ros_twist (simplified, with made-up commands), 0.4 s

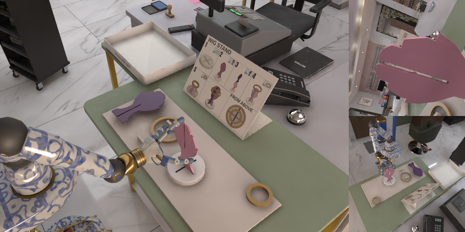R 532 -287 226, 100 -1 -1, -1 16 -99, 142, tips 0 -92 141, 80 46 141, -80 46 140. Base. Camera 109 -873 1045, 40 58 -71, 81 -58 -2

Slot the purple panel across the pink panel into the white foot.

twist: {linear: {x: -0.006, y: 0.053, z: -0.006}, angular: {x: 0.15, y: 0.12, z: -0.01}}
gripper: {position: 0.142}
thumb: {thumb_x: 0.000, thumb_y: 0.004, thumb_z: 0.002}
index: {index_x: -0.005, index_y: 0.000, index_z: 0.002}
middle: {middle_x: 0.006, middle_y: -0.002, middle_z: 0.003}
cmd_vel: {linear: {x: 0.000, y: 0.000}, angular: {z: 0.000}}
